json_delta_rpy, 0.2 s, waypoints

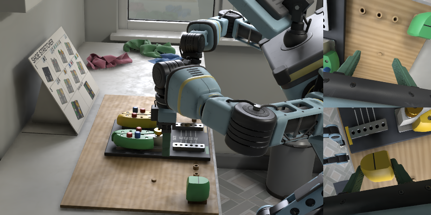R 445 -170 83, 3 31 -95, 100 -1 2, 60. L 507 233 117, 0 0 -100, 0 100 0, 72. Base. Camera 485 1466 757, 3 -92 -39, -100 -5 3

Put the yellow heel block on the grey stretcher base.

{"right": {"position": {"x": 1.0, "y": 32.0, "z": 3.1}, "rotation": {"roll": 12.7, "pitch": 0.3, "yaw": 0.5}, "grip": 0.46}, "left": {"position": {"x": 0.0, "y": 0.3, "z": -0.3}}}
